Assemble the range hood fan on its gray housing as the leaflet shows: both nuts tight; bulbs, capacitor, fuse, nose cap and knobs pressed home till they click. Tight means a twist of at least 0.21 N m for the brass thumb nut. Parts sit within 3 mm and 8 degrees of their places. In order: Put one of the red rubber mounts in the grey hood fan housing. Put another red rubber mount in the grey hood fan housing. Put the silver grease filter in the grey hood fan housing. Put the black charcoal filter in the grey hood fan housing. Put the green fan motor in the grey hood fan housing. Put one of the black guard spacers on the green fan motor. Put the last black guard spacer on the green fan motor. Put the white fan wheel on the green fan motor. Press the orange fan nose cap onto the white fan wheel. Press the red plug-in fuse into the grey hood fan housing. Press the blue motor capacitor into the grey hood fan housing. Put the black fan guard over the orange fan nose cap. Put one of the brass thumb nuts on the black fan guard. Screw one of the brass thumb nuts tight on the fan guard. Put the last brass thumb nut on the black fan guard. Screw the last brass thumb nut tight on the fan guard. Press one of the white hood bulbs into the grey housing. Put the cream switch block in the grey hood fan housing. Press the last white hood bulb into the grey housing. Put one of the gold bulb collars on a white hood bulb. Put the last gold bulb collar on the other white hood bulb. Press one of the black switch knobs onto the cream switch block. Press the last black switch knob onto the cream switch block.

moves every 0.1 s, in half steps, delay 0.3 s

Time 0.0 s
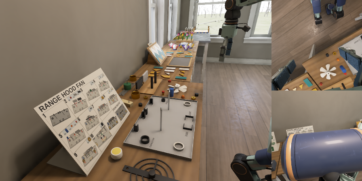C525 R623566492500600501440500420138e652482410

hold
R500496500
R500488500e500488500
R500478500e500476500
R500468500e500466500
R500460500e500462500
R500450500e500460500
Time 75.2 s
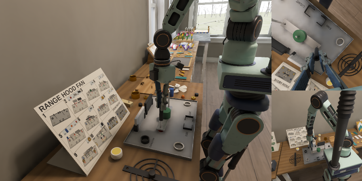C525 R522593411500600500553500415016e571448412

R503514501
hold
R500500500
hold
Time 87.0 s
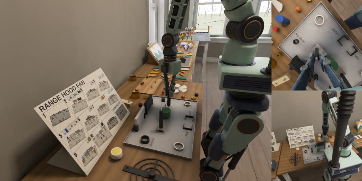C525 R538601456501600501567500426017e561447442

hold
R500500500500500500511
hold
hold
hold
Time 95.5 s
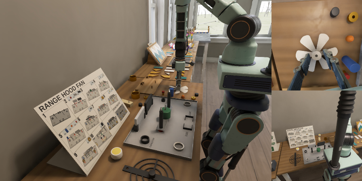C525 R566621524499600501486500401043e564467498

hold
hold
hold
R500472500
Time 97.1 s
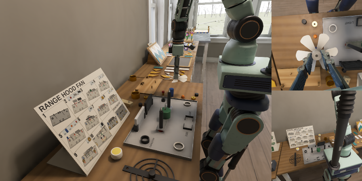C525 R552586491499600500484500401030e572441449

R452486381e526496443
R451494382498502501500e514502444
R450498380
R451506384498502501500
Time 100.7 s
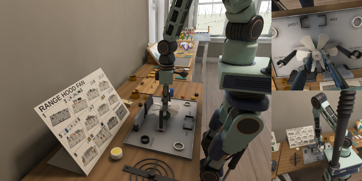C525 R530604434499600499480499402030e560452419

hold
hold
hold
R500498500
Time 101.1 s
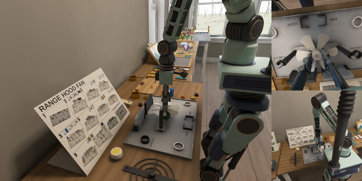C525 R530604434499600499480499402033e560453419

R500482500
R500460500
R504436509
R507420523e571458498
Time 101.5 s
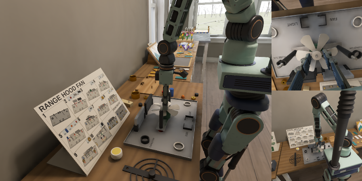C525 R530602434499600499480499402042e561452419

R513424547
R519440570
R522464595
R526482608
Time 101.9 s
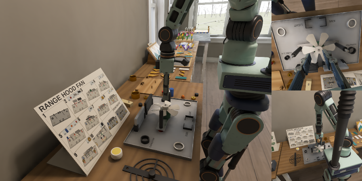C525 R531587439498600499480499402042e575443420

R528498614
R530510613
R529522611e455516549
R529534609e444526554
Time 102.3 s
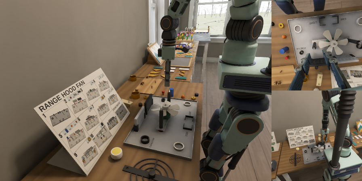C525 R536581458499600499480498402042e578439429

R528544608e444532569
R525546607e452534581
R525542600502500499500e460534580
R524536588e470530573
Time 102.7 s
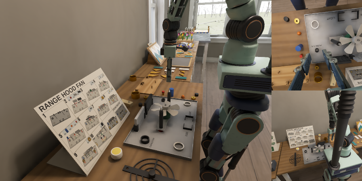C525 R542587482499600499480499402042e569442441

R518528568e481524558
R512520549e489518541
R506510526e496510521
Re500502506
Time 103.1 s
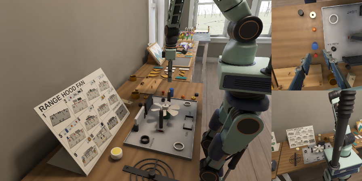C525 R547596503500600499480499402042e560450459

R501500502
R500500500
hold
B494502500
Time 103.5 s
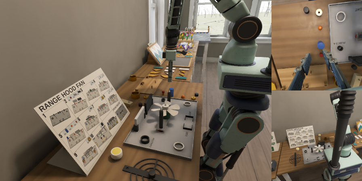C525 R548598508499600500480499402042e558452465

B481505500
B466509500
B456512500
B455513500
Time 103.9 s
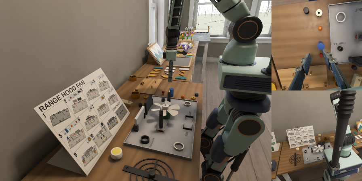C525 R550598506500600499480499402042e561452463

B463511500
B477507500
hold
hold
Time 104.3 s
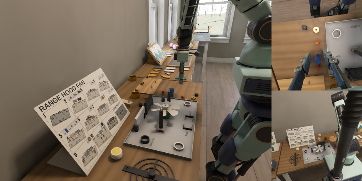C525 R565598495499600500480500402042e573452454

hold
hold
hold
hold
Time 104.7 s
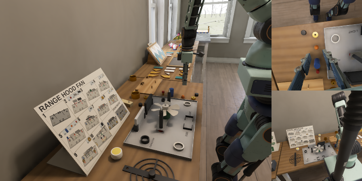C525 R567598493499600500480500402042e578452450

R500512500500482500500
R500524500500460500496
R501538502500440500500
R500546500500426500500
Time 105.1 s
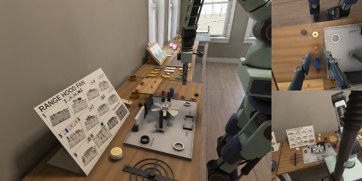C525 R567598493499600500482500402042e578452450

R498548501500422500500
R498546501501428502500
R500538500501444502500
R500528500500464500500
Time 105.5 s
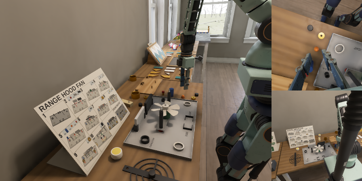C525 R567607493500600500529500404038e578456459

R499514498500482500500
hold
hold
hold
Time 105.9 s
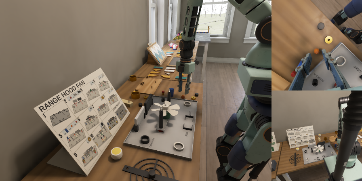C525 R567615493500600500562500421038e578461469

R501512502
R501524502
R501532502
R498534501
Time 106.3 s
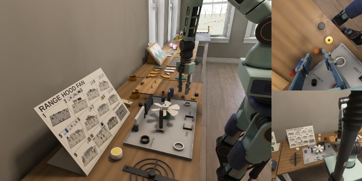C525 R567615493500600500562500422038e578461470

R500528500
R500520500
hold
hold
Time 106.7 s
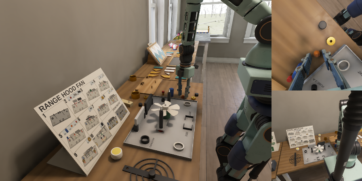C525 R567622494500600500562500422038e577466475

hold
R500500500500502500472
hold
hold
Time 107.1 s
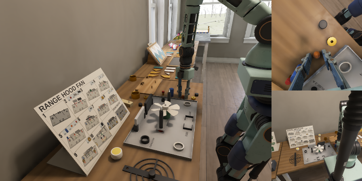C525 R567624494500600500562500422038e576468477

hold
hold
hold
hold
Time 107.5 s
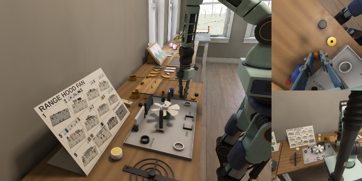C525 R567624494500600500562500421021e576468477

hold
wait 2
R501476497
R501454491e507460460
R500450470e504456448
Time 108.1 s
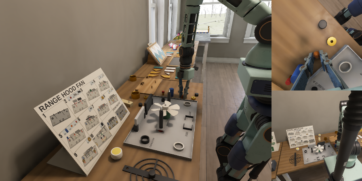C525 R567624494500600500562500421021e576468477

R499462446e501462445
R492464419e499462431
R485460398500498500500e498458412
R475456389
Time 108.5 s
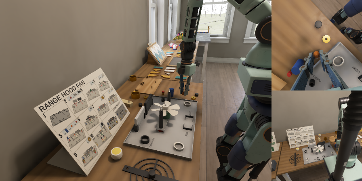C525 R567614487499600500562501421021e578459467

R464456389
R448454392
R436456399
R421462410
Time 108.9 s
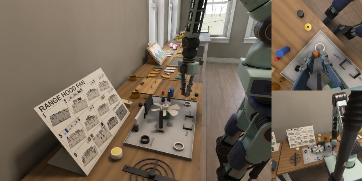C525 R563606467499600501562501422021e578452452

R409470417
R403482428e487520423
R406492442
R427502461
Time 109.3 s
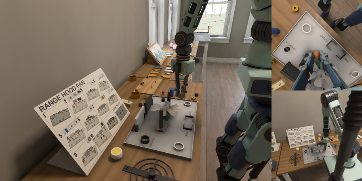C525 R548597446499600500562501422021e580448425

R455510480
R479510491
hold
hold
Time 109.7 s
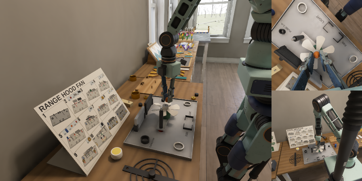C525 R531596434500600500562500422021e576453411

hold
hold
R500504500
R500510500
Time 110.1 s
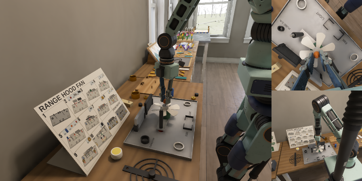C525 R530597434499600500562500422021e575455411

R500512500
R500510500
R500510500
R500510500
R500510500
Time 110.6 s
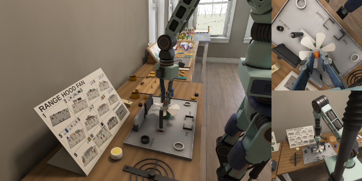C525 R530598434499600500562500422021e573455411

R500510500
R500512500
R500516500
R498500501
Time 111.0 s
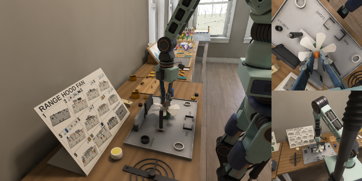C525 R530600434499600500562500422021e572457412

hold
hold
hold
hold
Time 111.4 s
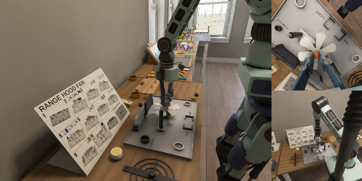C525 R530601434499600500562500422021e572457412

hold
R500500500500500500511
R498500501
hold
hold
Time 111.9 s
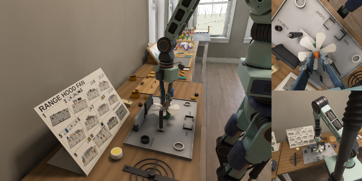C525 R530601434500600500562500422021e572457412

hold
R500484500
R501458502
R503440512500504500500
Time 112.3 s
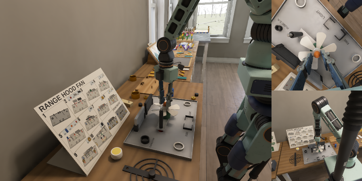C525 R529601434500600500562500422032e572457412

R504432531500508500503
R507440562499512498500
R511454593499518498500e514482533
R513472614500524500500e495496541
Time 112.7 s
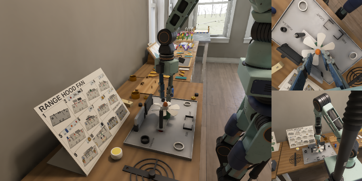C525 R530591436499600500561500421032e577452412

R512488621500526500500
R514508622502524499500
R514528622502524499500
R513542618502524499500
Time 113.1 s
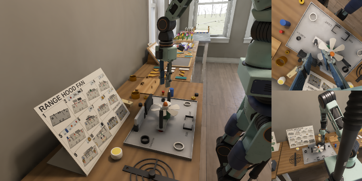C525 R532582456499600499548500412035e581448419

R511550615500524500500e452548566
R512556612501524502500e455554569
R514558611503522501500
R511564593503518501500
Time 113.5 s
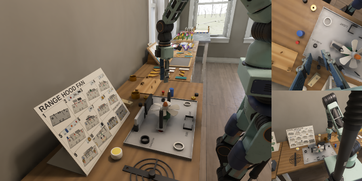C525 R534588483500600499532499405035e572454433

R507572562501514502500
R503570533503508501500
R501556513
R500534500
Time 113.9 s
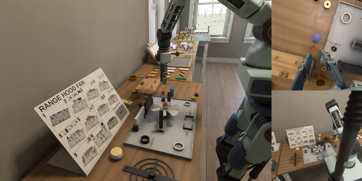C525 R537602504500600499517499401035e563466449

R497514499
R499502498
hold
hold
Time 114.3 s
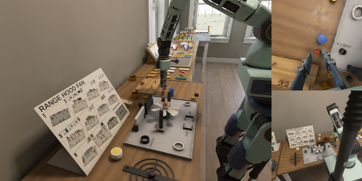C525 R537612507500600500514500401035e560475456

R500510500
R499526498e490520506
R499534498e489524509
R499532498498500501500e491522510
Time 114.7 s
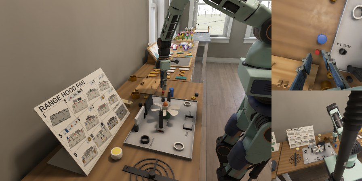C525 R537613507499600500515501401035e560475456

R500520500
R500508500
hold
R500500500500500500473
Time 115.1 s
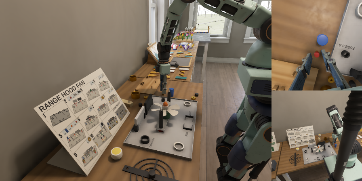C525 R537619507500600500515500401035e558479458

R500500500
hold
hold
hold
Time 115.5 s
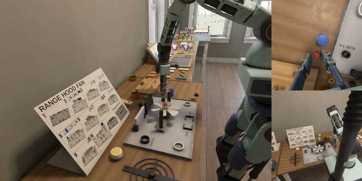C525 R537620507499600500515500401031e557480458

hold
hold
hold
R498476496
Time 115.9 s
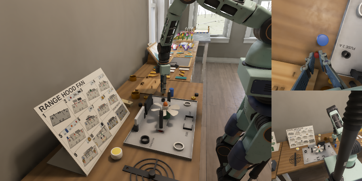C525 R537620507499600499515500401016e557480458

R498452490
R495444467
R494448444
R489460422
